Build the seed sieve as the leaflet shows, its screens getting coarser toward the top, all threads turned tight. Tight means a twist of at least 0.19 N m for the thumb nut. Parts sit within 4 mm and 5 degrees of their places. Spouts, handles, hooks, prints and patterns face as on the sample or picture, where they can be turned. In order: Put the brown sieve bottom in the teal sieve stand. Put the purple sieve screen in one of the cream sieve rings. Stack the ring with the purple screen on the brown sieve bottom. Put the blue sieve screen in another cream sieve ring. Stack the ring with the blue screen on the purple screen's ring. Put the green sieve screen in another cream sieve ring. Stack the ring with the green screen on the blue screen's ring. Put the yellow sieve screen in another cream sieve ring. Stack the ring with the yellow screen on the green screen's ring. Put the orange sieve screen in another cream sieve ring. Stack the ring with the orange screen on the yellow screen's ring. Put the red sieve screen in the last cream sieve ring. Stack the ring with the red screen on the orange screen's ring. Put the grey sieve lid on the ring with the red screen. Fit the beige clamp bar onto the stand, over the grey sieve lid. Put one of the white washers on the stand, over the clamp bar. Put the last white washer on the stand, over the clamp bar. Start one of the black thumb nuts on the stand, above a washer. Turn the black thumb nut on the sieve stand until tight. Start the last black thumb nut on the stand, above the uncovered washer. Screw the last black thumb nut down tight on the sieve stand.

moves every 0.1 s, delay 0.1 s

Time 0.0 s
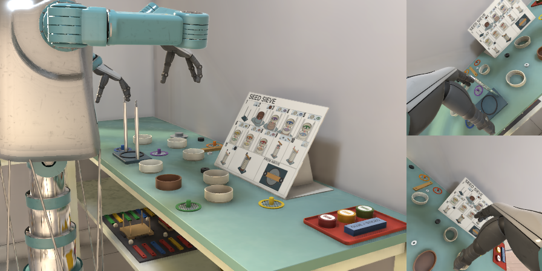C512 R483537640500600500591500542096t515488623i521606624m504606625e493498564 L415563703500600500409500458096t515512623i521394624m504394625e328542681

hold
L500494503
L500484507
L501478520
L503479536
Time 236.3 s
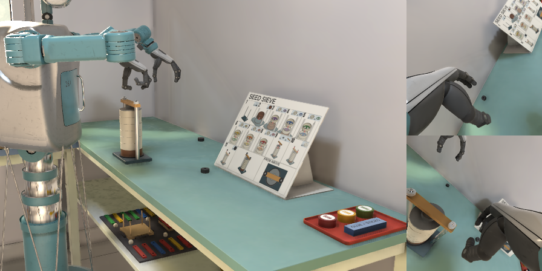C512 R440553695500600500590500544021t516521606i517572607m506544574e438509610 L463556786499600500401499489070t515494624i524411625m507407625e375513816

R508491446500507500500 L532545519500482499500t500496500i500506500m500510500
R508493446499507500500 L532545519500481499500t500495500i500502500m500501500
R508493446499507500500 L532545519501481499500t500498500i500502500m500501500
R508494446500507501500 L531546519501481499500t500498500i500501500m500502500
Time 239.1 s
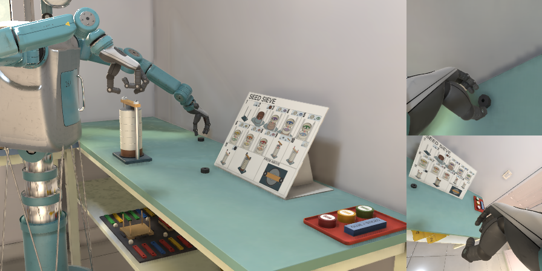C512 R449543580500600500600500498021t516521606i517572607m506544574e362511545 L499619809500600499433499426035t515479624i524428625m506428625e420533790

L500514500t500499500i500501500m500501500
L500509500t501494499i500503499m500503499
L500505500t500501500i500501500m500501500
L501502500t500495499i500504499m500504499
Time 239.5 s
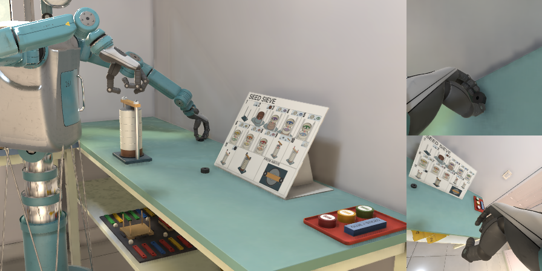C512 R449543580500600500600500499021t516521606i517572607m506544574e362511545 L499623809500600499433499426028t515475624i524432625m506432625e420536788

L500501500t501491498i499506499m500505499
Lt501487497i499506499m500506498
hold
Li499506499
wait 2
L500498500
L500495500
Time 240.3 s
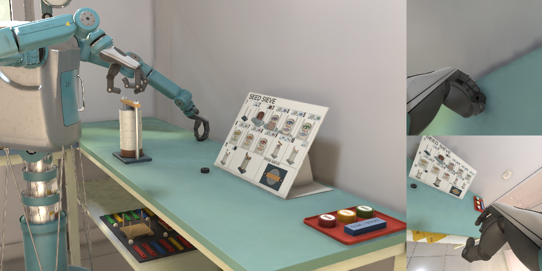C512 R449543579500600500600500499021t516521606i517572607m506544574e362511545 L499623809500600499433500426025t515474624i524434625m507434625e420536788

L500489500
L500484500
L498479500
L496476499500499500500
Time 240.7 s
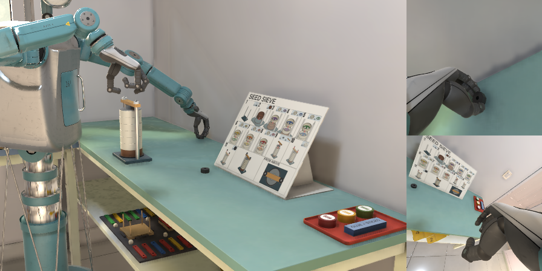C512 R449543580500600500600500499021t516521606i517572607m506544574e362511545 L499619809500600500433500426025t515474624i524433625m507434625e419533791

L490472499500498500500e488478518
L484469498500497500500
L480471498500497500500
L480477498
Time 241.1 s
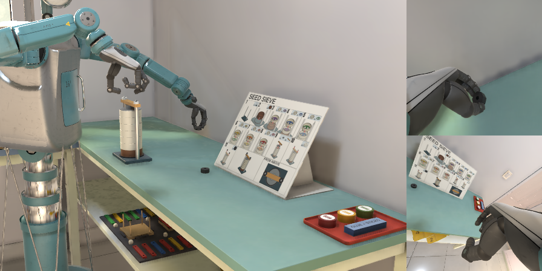C512 R449543580500600500600500499021t516521606i517572607m506544574e362512545 L494606808500600500435500424025t515474624i524433625m507434625e412523800

L484485498499499500500
L488492498
L493496499
hold
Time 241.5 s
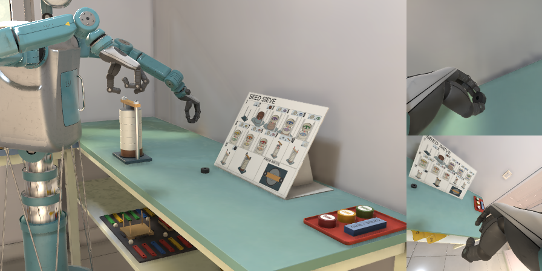C512 R449543580500600500600500499021t516521606i517572607m506544574e362512545 L488600807501600499436500423025t515474624i524433625m507434625e407521805

hold
hold
B500497501
B499490504
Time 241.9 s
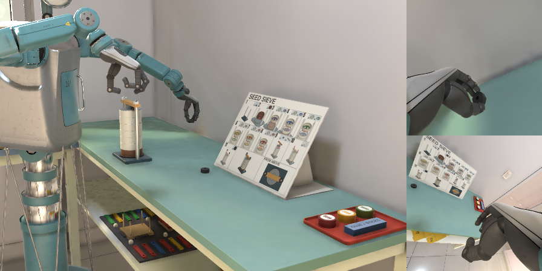C512 R449543579500600500600500499021t516521606i517572607m506544574e362512545 L487600807501600499436500423025t515474624i524433625m507434625e406521804

L500500499 B498479509
B498468514
B498458519
B497450522
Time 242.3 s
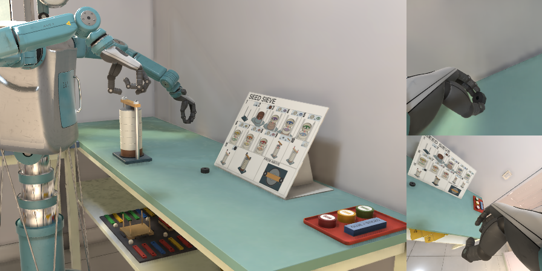C512 R452543571500600500600500503021t516521606i517572607m506544574e367512533 L481600800501600499439500421025t515474624i524433625m507434625e401521794

B496444525
B496439527
B497435529
B497434529
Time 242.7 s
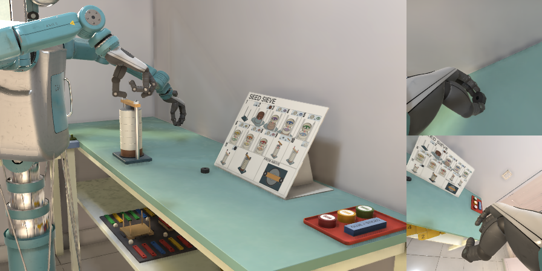C512 R459543553500600500599500511021t516521606i517572607m506544574e377512509 L469600784501600499446500416025t515474624i524433625m507434625e390521771

B497434529
B497437528
B497442526
B497448523
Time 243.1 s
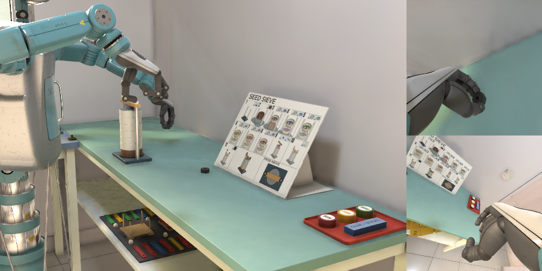C512 R468543535500600501598500519021t516521606i517572607m506544574e390512484 L459600766501600499453500412025t515474624i524433625m507434625e380521747

B497455520
B497464516
B498474512
B499485507
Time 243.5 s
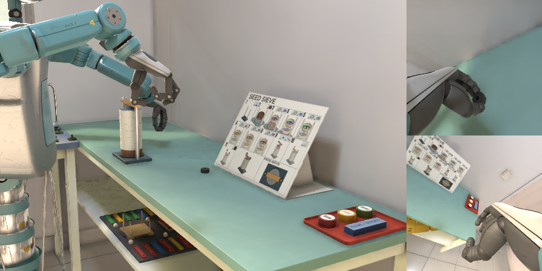C512 R474543525500600501597500524021t516521606i517572607m506544574e399512470 L453600755501600500458500409025t515474624i524433625m507434625e376521732

hold
hold
hold
hold
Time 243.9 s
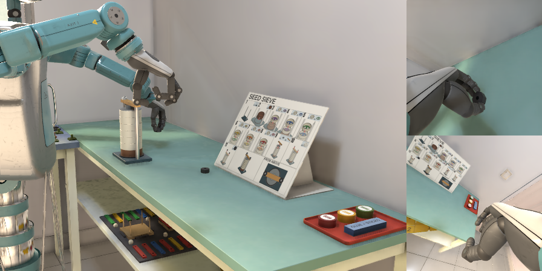C512 R475543525500600500597500525021t516521606i517572607m506544574e400512469 L453601755501600499458500409025t515474624i524433625m507434625e375521731

hold
hold
hold
L496490499500499500500
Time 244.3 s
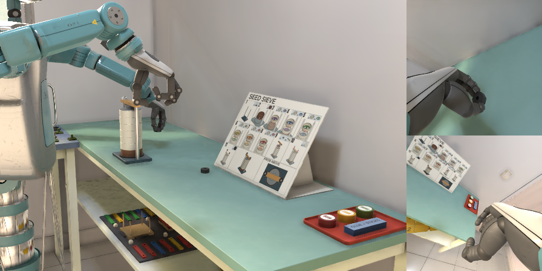C512 R475543524500600500597500525021t516521606i517572607m506544574e400512469 L453600755501600499458500409025t515474624i524433625m507434625e375521731

L492478497
L487466496500498500500
L483458494500496500500
L482452492500495500500
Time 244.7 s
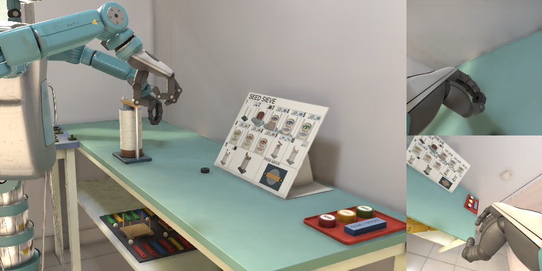C512 R475543524500600500597500525021t516521606i517572607m506544574e400512469 L448588753501600500461500408025t515474624i524433625m507434625e368516733

L481450490500495500500
L477452488499495501500
L472456486499495501500
L467461486500495501500
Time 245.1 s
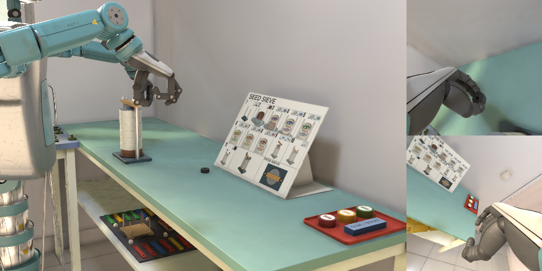C512 R475543524500600500597500525021t516521606i517572607m506544574e400512469 L438568748501600499468500405025t515474624i524433625m507434625e357512734

L465466486500496501500
L467473487
L471480488499499500500
L477488491
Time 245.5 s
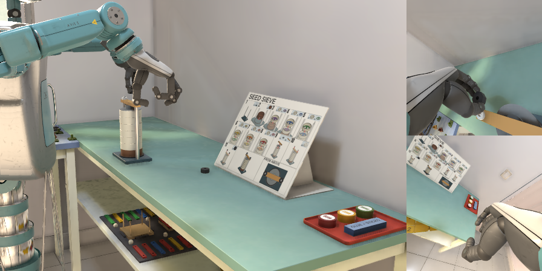C512 R475543524500600500597500525021t516521606i517572607m506544574e400512469 L425556743501600500472500404025t515474624i524433625m507434625e345512734

L484495494
L492499497500500501500
hold
L500500500
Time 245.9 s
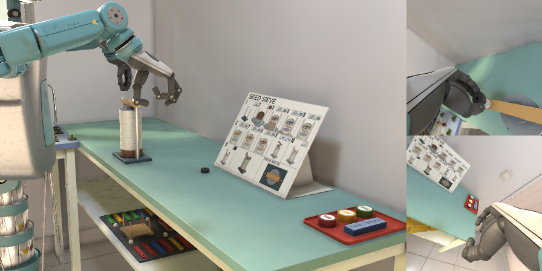C512 R475543524500600500597500524021t516521606i517572607m506544574e400512469 L420554741501600500472500404025t515474624i524433625m507434625e341513734

hold
hold
L500509501
L500516501500500499500
L499515501
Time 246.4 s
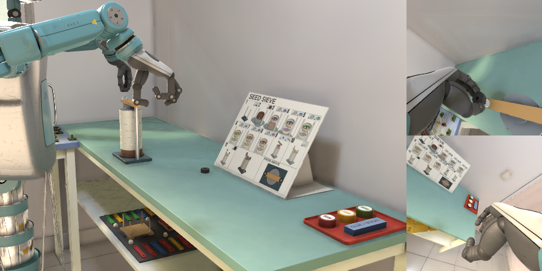C512 R475543524500600500597500525021t516521606i517572607m506544574e400512469 L420557741501600499472500404025t515474624i524433625m507434625e341513734

L499508500
L500505500
L500504500
L500503500
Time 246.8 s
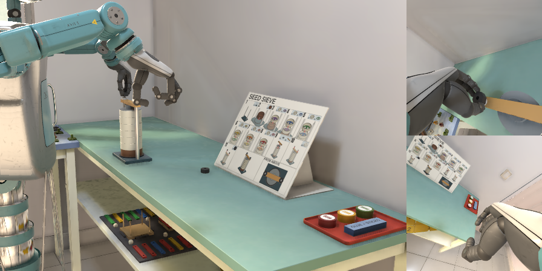C512 R475543524500600500597500524021t516521606i517572607m506544574e400512469 L420561741502600499472500404025t515474624i524434625m507434624e340514734

hold
hold
L500502500500521501500
L501502500501542502500e468507492
L500501500501553502500
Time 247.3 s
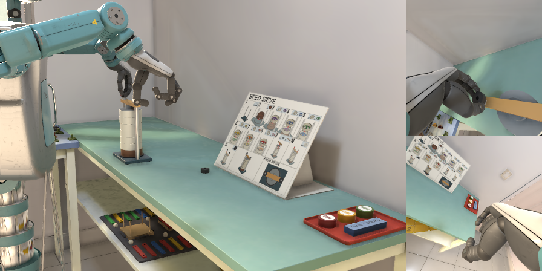C512 R475543524500600501597500525021t516521606i517572607m506544574e400512469 L420561741501600499454500411025t515474624i524434625m506434624e334515732

Re500500500 L500502499500554501500e469510490
L499502499500552500500
L499502500500550499500
L499502500500549500500t502489497i499507498m500504499
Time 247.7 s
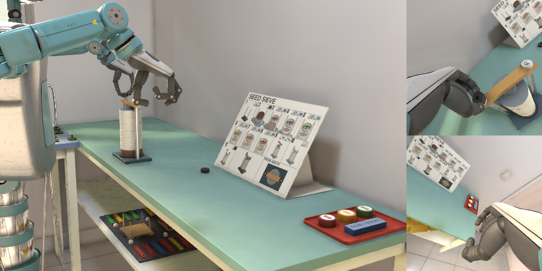C512 R475543524500600500597500525021t516521606i517572607m506544574e400512469 L420561741499600500406500466025t515473624i524433625m506434624e325517730

L499501500499549500500
L499502500499550500500
L499502499500552500500
L499502499500554500500
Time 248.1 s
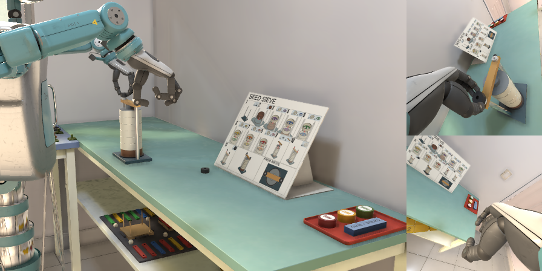C512 R475543524500600500597500524021t516521606i517572607m506544574e400512469 L420561741500600500406500535025t515473624i524433625m506433625e333515732

L498502500500554500500
L498501500500554500500e550488507
L498501500500554501500
L498501500500554501500e553489499
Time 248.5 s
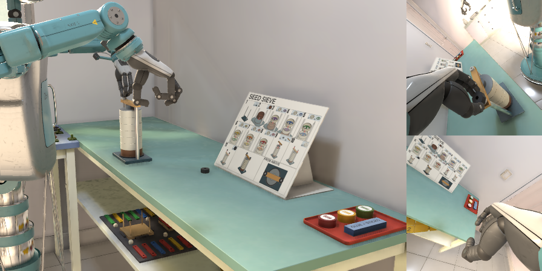C512 R475543524500600500597500524021t516521606i517572607m506544574e400511469 L420561741501600500457500590025t514473624i524433625m506433625e352511735

L498502500501553501500
L499501500501540501500t504489498
L499501500500520501500
hold
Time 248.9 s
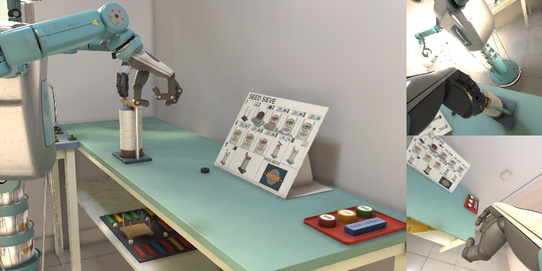C512 R475543524500600500597500525021t516521606i517572607m506544574e400511469 L420561741501600500519500598025t514474624i524434625m506434624e367509733

L498501501
hold
Lt502492499i499505499m500503500
L498502501t501498500i500501500m500501500
Lt500501500i500499500m500499500
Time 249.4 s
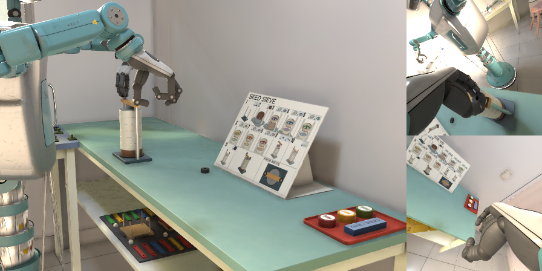C512 R475543524500600500597500525021t516521606i517572607m506544574e400511469 L420561741500600500521500598026t514475624i524434625m506434625e367509733

Lt500501500i500498500m500498500
L498502501500496500500t500502500i500498500m500498500
L499502500500484500500t501502500i500497500m500497500
L500500499500471500500t501507500i500493500m500493500
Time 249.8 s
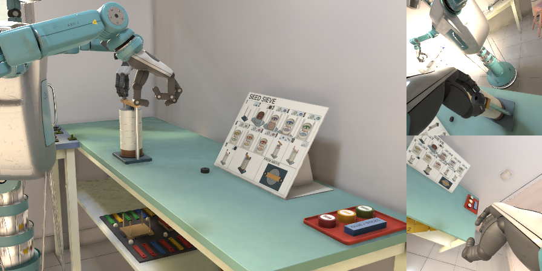C512 R475543524500600500597500525021t516521606i517572607m506544574e400511469 L420561741500600500512500599030t514477624i524431625m506431625e365510733

L500500499500457500500t501506500m500492500
L500499499500448500500i500495500m500494500
L501499499500444500500
L501499499500444499500i500499500
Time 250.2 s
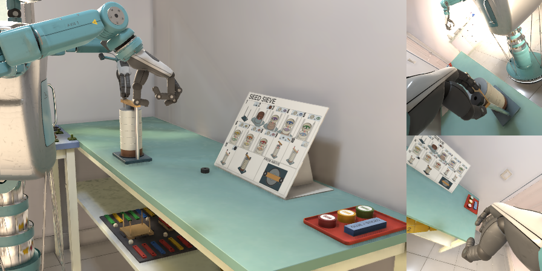C512 R475543524500600500597500525021t516521606i517572607m506544574e400511469 L420562741499600501446499584043t515482624i524425625m506424625e346513734

L501499499500444499500e450511491
L501499500500445499500
Re500500500 L502499500500447499500e467511490
L502499500500449499500
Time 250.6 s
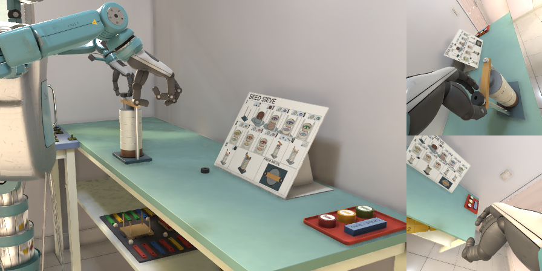C512 R475543524500600500597500525021t516521606i517572607m506544574e400512469 L420561741499600501402499521043t515483624i524425625m506424625e329517731

L501499499500451499500
L500501500499451500500
L501500501499450500500
L502500501500448499500
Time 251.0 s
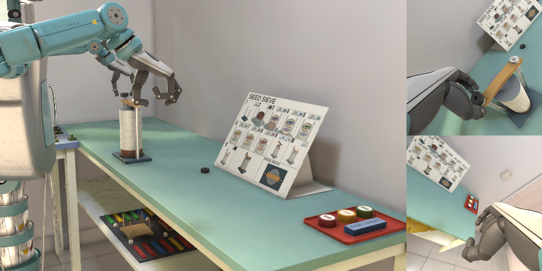C512 R475543524500600500597500524021t516521606i517572607m506544574e400512469 L420561740499600500408499461043t515483624i524425625m506424625e325517730

L501500501501446499500
L501500501500445500500
L501499502500454500500
L500499501501474500500
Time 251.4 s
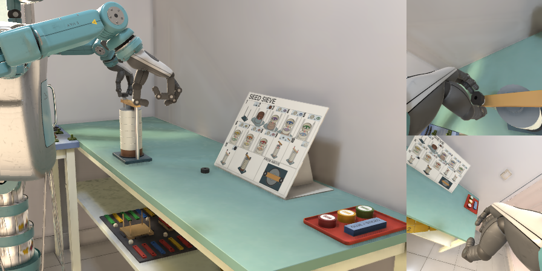C512 R475543524500600500597500524021t516521606i517572607m506544574e400512469 L421561741500600500466500406043t515483624i524425625m506424625e340514734

hold
L499500500
hold
hold
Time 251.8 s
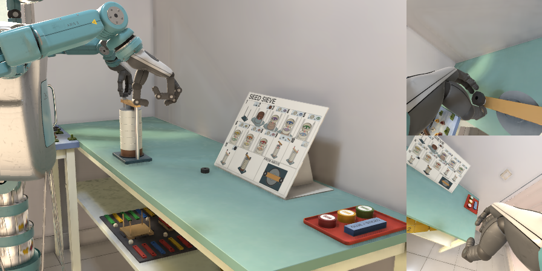C512 R475543524500600500597500525021t516521606i517572607m506544574e400512469 L421561741500600500474500404043t515483624i524425625m506424625e342514734

hold
Lt500495500i500504500m500504500
L499499501499501500500
L500500501t500495500i500504500m500504500
Lt500496500i500504500m500504500
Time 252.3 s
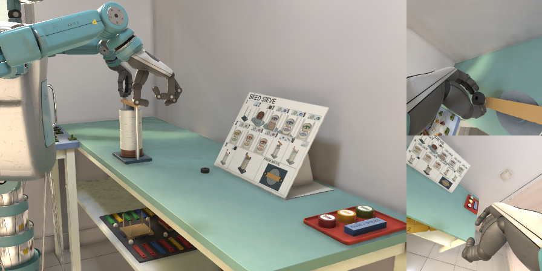C512 R475543524500600500597500525021t516521606i517572607m506544574e400512469 L421561741500600500473500404036t515479624i524428625m506427625e342514734

L500501500t500496500i500504500m500504500
Lt500496500i500504500m500504500
Lt500496500i500504500m500504500
Lt500501500i500504500m500504500
Li500502500m500499500
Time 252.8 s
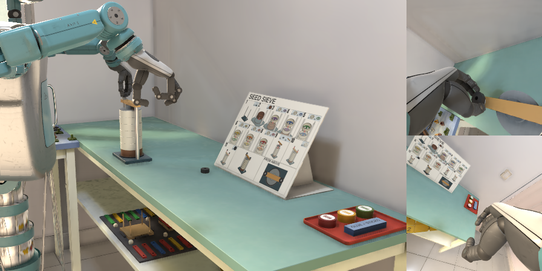C512 R475543524500600500597500524021t516521606i517572607m506544574e400512469 L421561741500600499473499404027t515475625i524433625m506432625e342514734

L500500500500501500500t500495499m500501500
L500500500500505500500t501488498i499503499m500503499
L499500500500513500500t501489498
L499500500500528500500t500493499
L500501500500543500500t500492498i500504499
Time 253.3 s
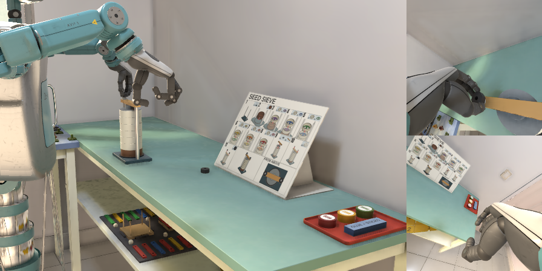C512 R475543524500600500597500525021t516521606i517572607m506544574e400512469 L421561741500600499460499408026t516474624i524433625m506432625e337514733

L499500500500550500500t500491498i500505499m500504499
L499500500500552500500t500490497m500505498
L500500500500550500500t500489497i499506498e484503495
L500500501500548499500
